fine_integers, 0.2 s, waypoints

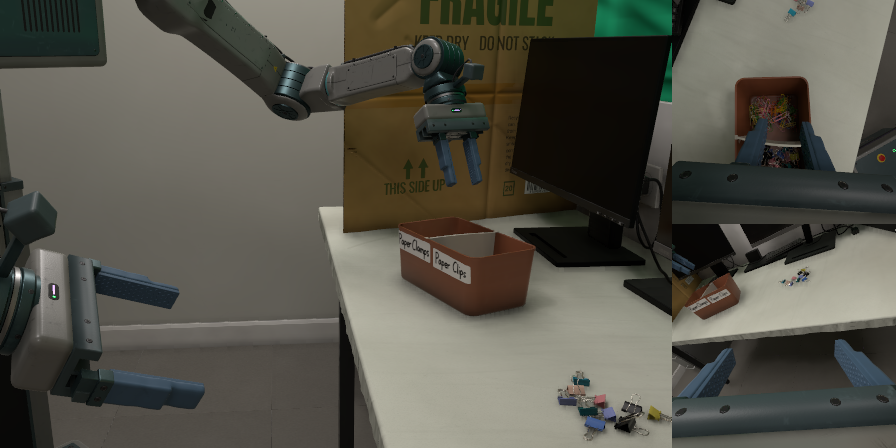R 654 -133 166, 31 86 -41, 83 -45 -33, 110. L 573 499 202, 43 -26 -86, -52 -86 0, 35. Camera 1083 -435 405, -62 74 -26, 77 64 0
65408,-13315,16649,-19384,-8877,-9652,11000,57264,49946,20159,28016,-7797,7548,3548

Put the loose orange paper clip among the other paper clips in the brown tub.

65476,-13352,16599,-19380,-8870,-9658,11000,56459,49641,20981,27880,-7721,7811,5950
